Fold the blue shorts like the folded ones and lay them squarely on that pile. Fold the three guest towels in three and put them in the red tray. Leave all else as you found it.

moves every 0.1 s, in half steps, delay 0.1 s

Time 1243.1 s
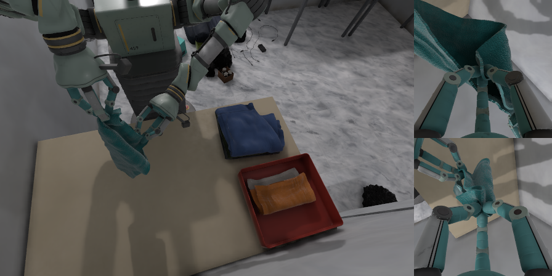C564 R444602314509594468444478420004t500487644i510503643m493503643e386570374 L458639317445526421574470439002t500508648i505493647m492494648e533586405

R504502491487488500500 L531484490498494483500
R505502488487488500500 L530484488499494485500
R505502488488488502500 L530484488500494484500
R506502490488488502500 L530484488500494484500
R506502490486488503500 L531484490498494483500
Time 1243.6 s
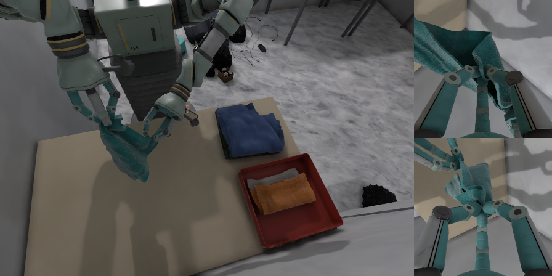C564 R445603311511591459452469418004t500487644i510503644m492503643e383571373 L466636314452531418572460443002t500508648i505493647m492494648e530579409

R504502491486488503500 L531482490498496483500
R503500489488490502500 L529482491499496485500
R505502488488490502500 L531478490499494485500
R505502488488490502500 L529478491499494485500
R505502488486490503500 L529476491499494485500
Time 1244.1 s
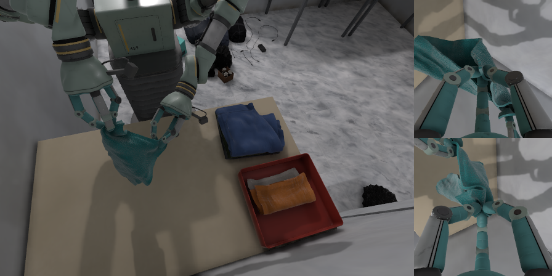C564 R447604307513587452460460418004t500487644i510503644m492503643e381571372 L473633311459536416568451446002t500508648i505493647m492494648e527574412

R506502490488490502500 L527478490499496485500
R503500494 L519482494e496496500
R501500497496496500500 Le501502497
hold
R499498503
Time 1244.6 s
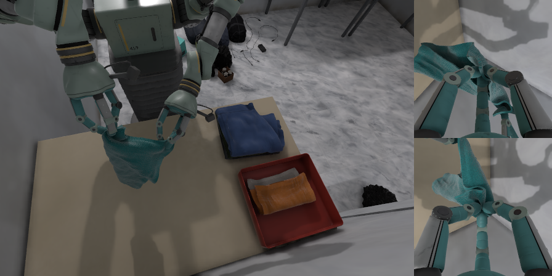C564 R448604305514583447465454418004t500488644i510503644m492503643e380572371 L478630309464538415566445448002t500508648i505493647m492494648e524570415

hold
hold
hold
R500496504 L499498503
L501498502
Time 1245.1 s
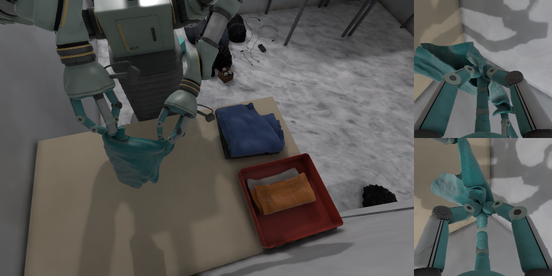C564 R448604305515583447465454418004t500488644i510503644m492503643e380572371 L477630309464538415566445448002t500508648i505493647m492494648e524570415

R501496502
R501496502
hold
hold
hold
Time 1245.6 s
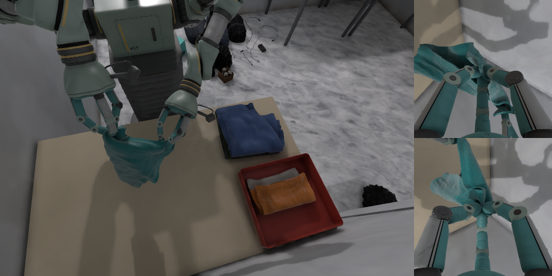C564 R448604305514583447465454418004t500488644i510503644m492503643e380572371 L478630309464538415566445448002t500508648i505493647m492494648e524570415

hold
R501498497496496502500 L508490498499498494500e501502497
R503500494492494502500 L517482493499496489500e500500500
R505502488489490504500 L524474489499494485500e497496504
R507504487486490503500 L524472489498494483500e495496503
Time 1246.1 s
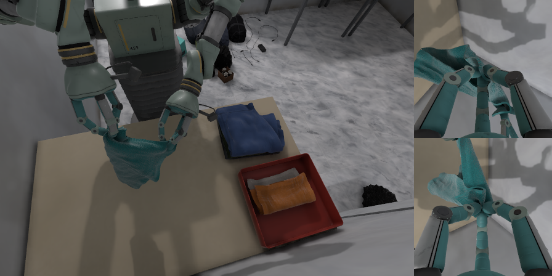C564 R449605304515582445467451419004t500488644i510503644m492503643e380572371 L480628308467539414564442449002t500508648i505493647m492494648e524570415

R506504485484490504500i473487479 L522472490498494483500e492494502
R506504485484490504500 L522472490499494482500e491494500
R505502484483488507500 L521472489498494480500e488494500
R507504483483488507500 L521468489498494480500e486492499
R507504483483488507500m526487480 L519468489498494480500e483492498
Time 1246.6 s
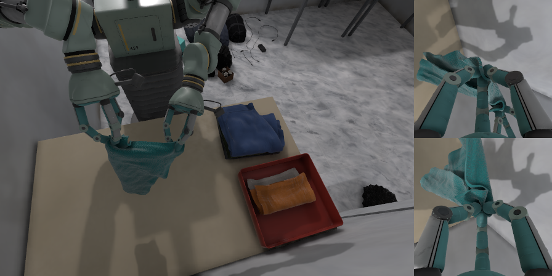C564 R450606300517576437476441423004t500488644i509503644m492502643e379574370 L485623305476542412558434453002t500508648i505493647m492494648e523568417

R507506483484490504500 L520468487498494480500e482492496
R508506482484490504500 L518470488498494480500e481496494
R507506480484490504500 L517470486497494481500e480496493
R509506479481488508500t500519489 L516468484497492479500e477496492
R508506477480488509500 L516468484497492477500e474496489
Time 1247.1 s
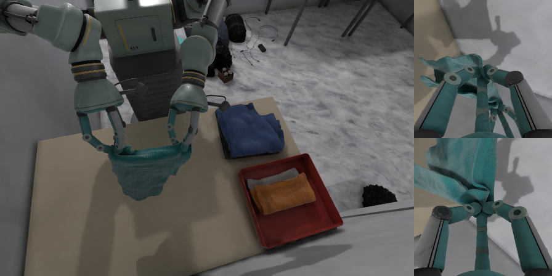C564 R452607295519568429485431429004t500488644i509503644m492502643e378576368 L490616302487543411550425456002t500508648i504493647m492494648e519566417

R510508476478488510500 L514466483498492476500e470496487
R511508474478488510500 L514466483497492474500e469498485
R512508473478488510500 L515466481497492474500e474502482
R512508473478488510500 L514472479497490474500e481510478
R512510471476488511500 L513480477497490474500e489518472
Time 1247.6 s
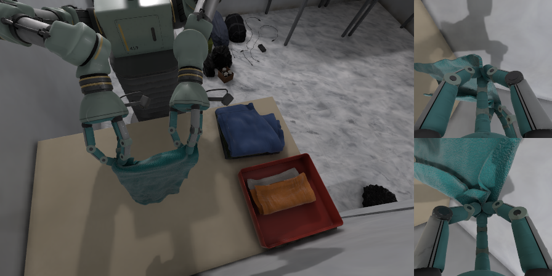C564 R455609288521557421497420441004t500488644i509503644m492503643e379578366 L494609297500543410537416461001t500508648i504493647m492494648e514564416

R512510471476488511500 L513488477497490474500e493524467
R512510471476490511500 L514494476497492474500e497528465
R512508471477492512500 L514496476497492474500e498530462
R512510471477492512500m527487479 L515496474496492475500e497532461
R512508471477492512500 L513496474496492475500e496534459
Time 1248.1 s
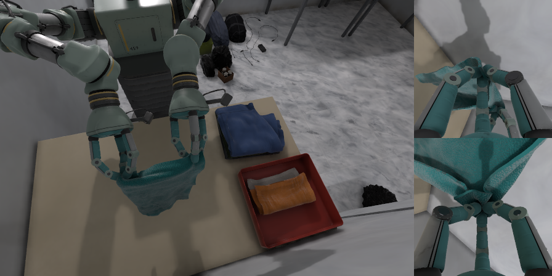C564 R458612280523545414509411456004t500488644i509504644m492503643e380582363 L497608291515540409522409464001t500508648i504493647m492494648e512568410

R509508475481492511500 L513498477497492479500e495532462
R506506478484494509500i473486478 L510498481497492481500e496530468
R504504486487496505500 L507498487498494488500e497524474
R502500492490498503500 L506498494498496492500e502522478
hold
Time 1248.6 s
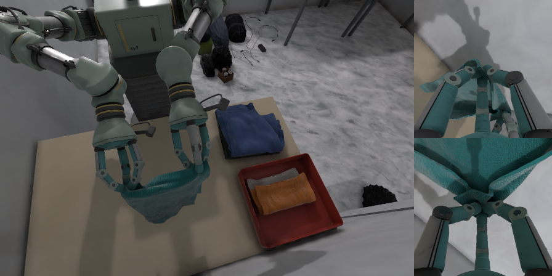C564 R460613275525535410517407469004t500488643i509504644m492503643e383585361 L499608285525535410511406466001t500508648i504493647m492494648e511573404

L504496503
R496498502
hold
hold
hold
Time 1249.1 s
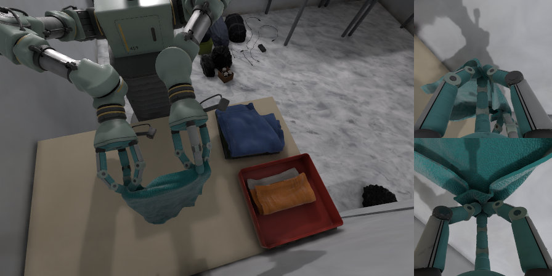C564 R461614275526534409518406470004t500488643i509504644m492503643e383586361 L500608285525535410510406467001t500508648i504493647m492494648e512574403

hold
hold
hold
hold
hold
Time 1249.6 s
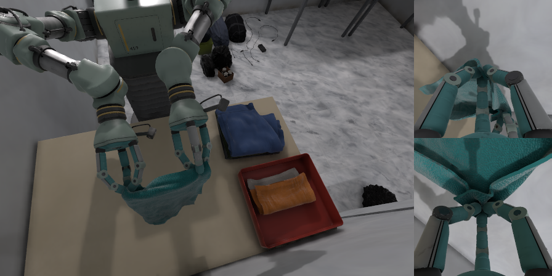C564 R461614275526534409518406470004t500488643i509504644m492503643e383586361 L500608285525535410510406467001t500508648i504493647m492494648e512574403

hold
hold
hold
hold
hold
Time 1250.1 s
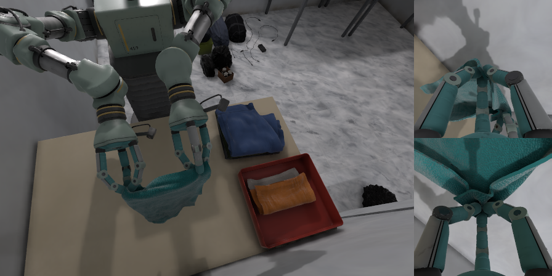C564 R461614274526534409518406470004t500488643i509504644m492503643e383586361 L500608285525535410510406467001t500508648i504493647m492494648e512574403

hold
hold
hold
hold
hold
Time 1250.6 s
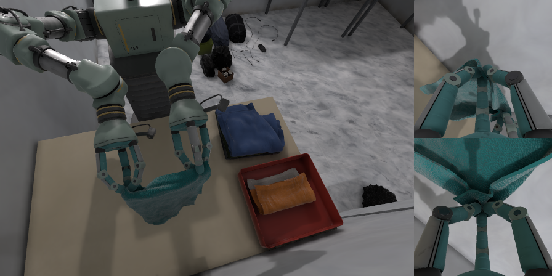C564 R461614274526534409518406470004t500488643i509504644m492503643e383586361 L500608285525535410510406467001t500508648i504493647m492494648e512574403

hold
hold
hold
hold
hold
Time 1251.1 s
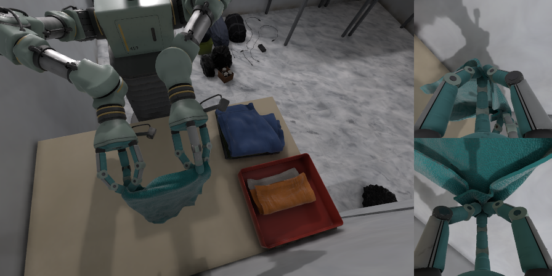C564 R461614274526534409518406470004t500488643i509504644m492503643e383586361 L500608285525535410510406467001t500508648i504493647m492494648e512574403

hold
hold
hold
hold
hold
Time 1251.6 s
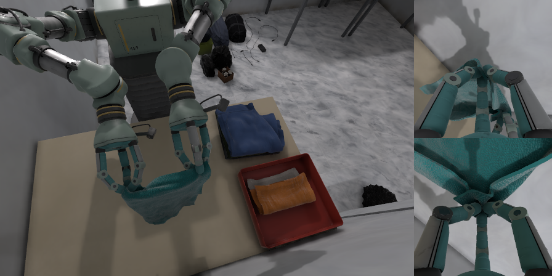C564 R461614274526534409518406470004t500488643i509504644m492503643e383586361 L500608285525535410510406467001t500508648i504493647m492494648e512574403

hold
hold
hold
hold
hold
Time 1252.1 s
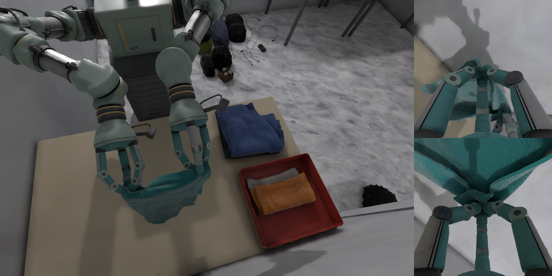C564 R461614274526534409518406470004t500488643i509504644m492503643e383586361 L500608285525535410510406467001t500508648i504493647m492494648e512574403

hold
hold
R497498506 L501496506502500499500
R497502511502500499500 L500496509503500501500e508510493
R499506519504500495500 L500492513505500502500e513512495
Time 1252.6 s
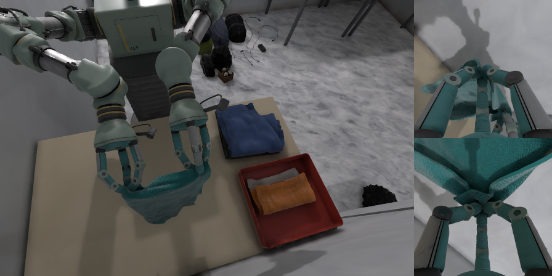C564 R461614275526534409518406470004t500488643i509504644m492503643e383586361 L500608285525535410509406466001t500508648i504493647m492494648e512574403

R500512525508498493500 L502492517509500504500e517512498
R503516535509496491500 L503490523514500504500e516508500
R505520543510494490500 L501488527516500505500e514504501
R509524550509494488500 L500488530518500504500e514504501
R510524552511494487500 L498488530519500506500e512504500
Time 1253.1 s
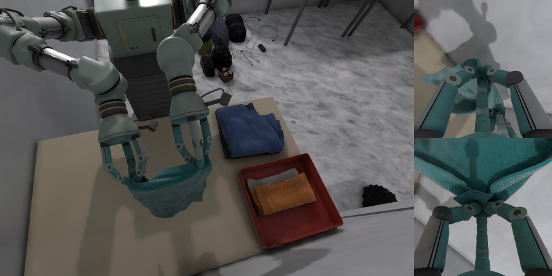C564 R462618281531537412513407465004t500488643i509504644m492503643e380586361 L500606289524544413512410458001t500508648i504492647m492494648e515575404

R512524551511494487500 L499488532519500506500
R512524551512494489500 L498488530519500506500
R514522551512492489500 L498488530519498506500
R514520551512492489500t500519488 L497490531520498507500
R516520550512494489500 L495490532518498508500
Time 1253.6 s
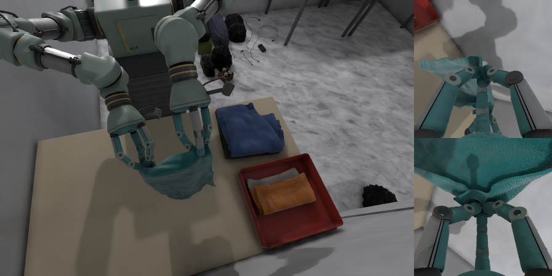C564 R465624292538541417507410458004t500488644i509504644m492503643e375587360 L500605295523557421515418445001t500508648i504492647m493494648e517574406

R516520550513494491500 L496490534518496508500
R519520551513494491500 L498490533516496509500
R520518553513494491500 L498490533518496508500
R520518553513494491500 L498490533518496508500
R521518550513494491500 L496490534518496508500
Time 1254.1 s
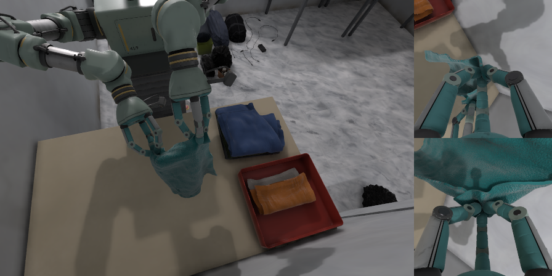C564 R469629303545546424502414449004t500488644i509503644m492503643e374589359 L499604302520569430522428435001t500508648i504492647m493494648e517572408

R521518550513494491500 L495490532517496511500
R522516549513494491500 L495492532519496510500
R523514551515494490500 L496492534519496510500
R525512550515494490500 L494492535518496508500
R525512550517496489500 L494492535521496509500
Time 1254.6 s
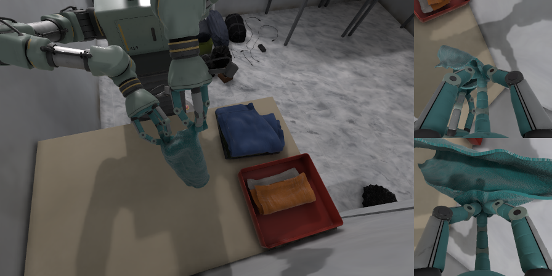C564 R474633314552550431498420440004t500488644i509503644m492503643e374591358 L498603310517579442529440426001t500508648i504493647m493494648e515571408

R526510552517498489500 L493492533521494509500
R527510549518500488500 L493492533524494510500e484518475
R527510549520500487500 L493492533524494510500e486522471
R529510548520500487500 L496494534524494510500e486524471
R528508546518500488500 L496494534521494509500e484518475
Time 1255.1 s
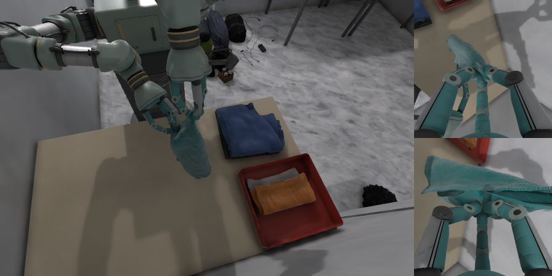C564 R481636325558554439491429430004t500488644i510503644m492503643e377593356 L497601317513589457536455418001t500508648i504493647m493494648e513572406

R525506541516500491500 L494494531518494508500e480518477
R521504534514500492500 L494494526515496508500e481514478
R514502526 L495496521512498505500e485512481
R510500518507500496500 L499496514508498502500e489512483
R506500511
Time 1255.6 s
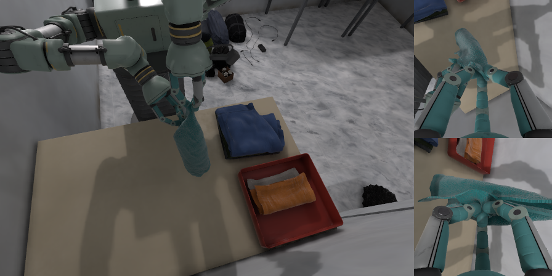C564 R486637333561556444487438423004t500488644i510503644m492503643e381595355 L496601323509595469541468415001t500507648i504493647m493494648e511575403

hold
hold
hold
hold
hold
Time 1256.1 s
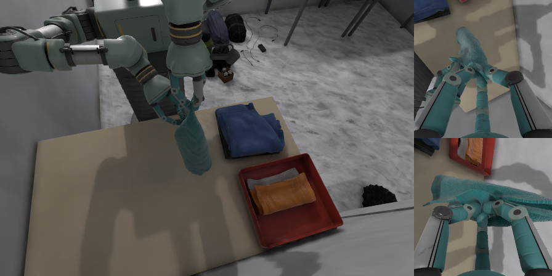C564 R486638333562556445486439422004t500488644i510503644m492503643e381595355 L496601323509595470542469414001t500507648i504493647m493494648e510575402

hold
hold
hold
hold
hold
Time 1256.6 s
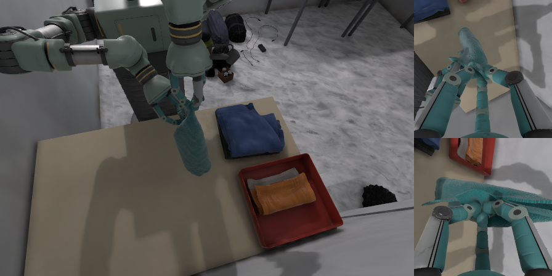C564 R486638333562556445486439422004t500488644i510503644m492503643e381595355 L496601323509595470542469414001t500507648i504493647m493494648e510575402

hold
R497498504t500517490i475488481m523488483
R496498505t500506496i488496492m510496493
R495498507501500497500t500493501i505505500m493505501
R493498508501502497500t500488503i511509502m487509503
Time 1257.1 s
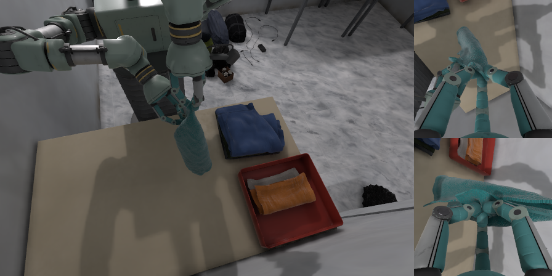C564 R486638333562556445486439422005t500488644i510503644m492503643e381595355 L496601323509595470542469414001t500507648i504493647m493494648e510575402

R491498509503502496500t500487503i512510503m486510504
R492498507503502496500t500492502
R492498507t500498501i504502501m496503501
R494498506t500501500
Ri499499500
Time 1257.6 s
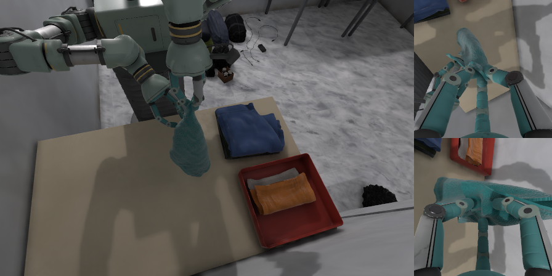C564 R485638335562556445484441421034t500475647i521513647m478513647e379596355 L496601323509595470542469415001t500508648i504493647m493494648e510575402

hold
hold
hold
hold
R501496502
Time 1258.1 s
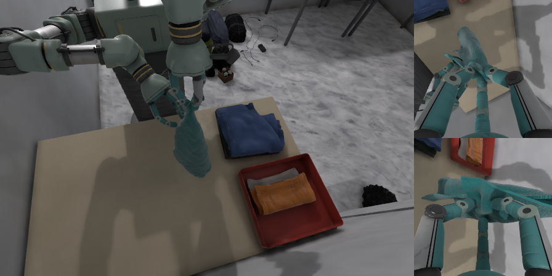C564 R484638335562556445484441421033t500476647i521512647m479512646e379596355 L496601323509595470542469415001t500508648i504493647m493494648e510575402

hold
hold
hold
hold
hold
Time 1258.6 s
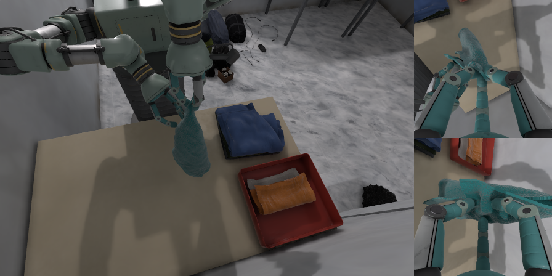C564 R485638335562556445484441421033t500476647i521512647m479512646e379596355 L496601323509595470542469414001t500508648i504493647m493494648e510575402

hold
R496498505503502496500
R492500507508504493500
R483502511514508488500
R476502515517510481500
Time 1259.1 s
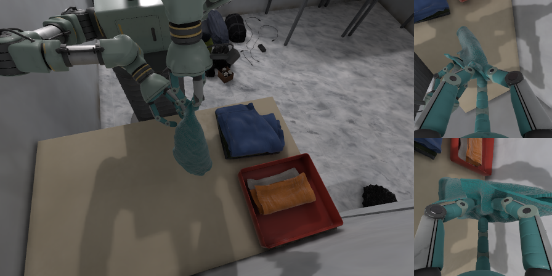C564 R484638335563556446481443420033t500476647i521512647m479512646e378596355 L496601323509595470542469415001t500508648i504493647m493494648e510575402

R470504521522514477500
R469504522523516476500
R467506523525516475500
R467506523527514474500
R466506521527514474500
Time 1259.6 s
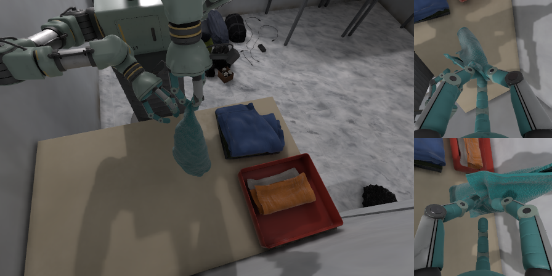C564 R477639339567553448464463415032t500476647i521512647m479512646e371603353 L496601323509595470542469414001t500508648i504493647m493494648e510575402

R467504523527516474500
R469504522523516476500
R472506520522514477500
R479504516515510482500
R485502510511506487500
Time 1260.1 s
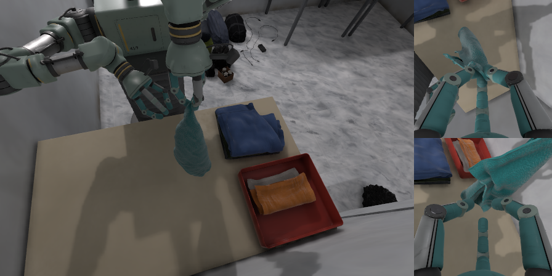C564 R470641343571549450449488415032t500476647i521512647m479512646e363611351 L496601323509595470542469414001t500508648i504493647m493494648e510575402

hold
hold
hold
hold
R500498504
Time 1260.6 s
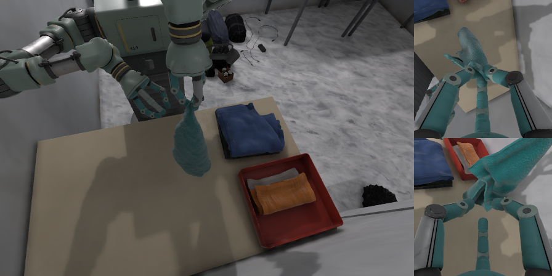C564 R469641344572548450447493416032t500476647i521512647m479512646e360614351 L496601323509595470542469414001t500508648i504493647m493494648e510575402

hold
hold
hold
L500498504
hold
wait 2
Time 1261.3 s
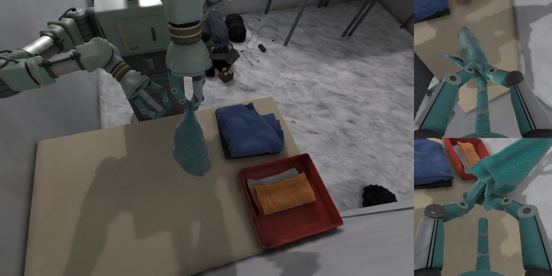C564 R469641344572548450447493415032t500476647i521512647m479512646e360614351 L496601323509595470542469414001t500508648i504493647m493494648e510575402

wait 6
R499498503502502499500t500497500i503501500m498501500
R499498503504502498500t500496500i504502500m497502500 L500498504500498500500
R499498503505502497500 Le496512489
R497498504506504494500 L500498504501496502500
R497498504510506493500 L500500504501494502500
